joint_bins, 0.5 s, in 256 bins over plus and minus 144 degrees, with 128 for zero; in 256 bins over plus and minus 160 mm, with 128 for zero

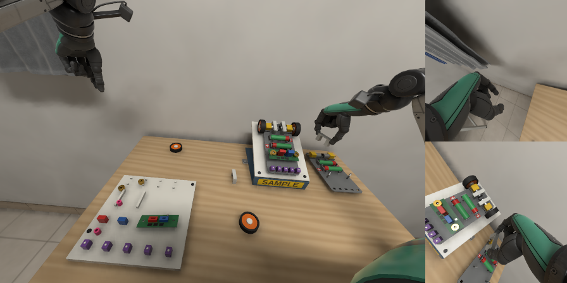R joints 7 60 44 113 61 -99 -2, 417 -526 1019, 0 -13 -99, 100 -7 1, 24, tips 14 20 124, 14 72 125, 6 45 63, -10 43 56, -22 42 51. L joints 113 10 -73 47 53 -95 58, 699 116 1122, 0 0 -100, -88 -47 0, 12, tips 15 -28 124, 15 -66 125, 6 -44 74, -10 -40 66, -21 -39 59. Torso joints 200. Base. Head -20 26. Camera 166 -32 1264, 75 -31 -58, -34 -94 6

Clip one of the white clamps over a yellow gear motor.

129 129 123 112 120 139 126 24 128 128 128 128 128 128 128 128 128 128 128 128 128 128 128 128 128 128 128 128 128 128 33 128 128 128 128 128 128 128 128 128 128 128 128 128 128 128 128 128 128 128 128 128
